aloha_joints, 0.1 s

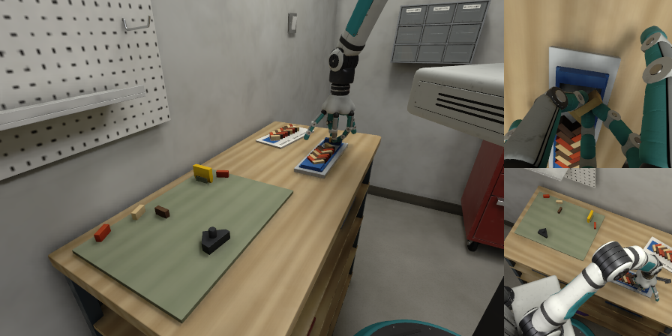R joints -15 48 104 0 29 -168, 559 133 873, 0 0 -100, -100 -5 0, 10, tips 0 -13 147, 93 -31 143, 8 11 146, -8 10 147, -94 -30 143. Torso joints 785. Base. Camera -266 585 1207, 88 -16 -45, -20 -98 -3
[-0.260, 0.831, 1.809, -0.005, 0.504, -2.928, 0.06, 0.000, -0.013, 0.147, 0.093, -0.031, 0.143, 0.008, 0.011, 0.146, -0.008, 0.010, 0.147, -0.094, -0.030, 0.143, 0.785, 0.000, 0.000, 0.000]

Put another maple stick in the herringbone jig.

[-0.266, 0.859, 1.802, -0.005, 0.481, -2.920, 0.00, 0.000, -0.007, 0.143, 0.093, -0.031, 0.143, 0.007, 0.006, 0.144, -0.006, 0.005, 0.144, -0.094, -0.030, 0.143, 0.785, 0.000, 0.000, 0.000]
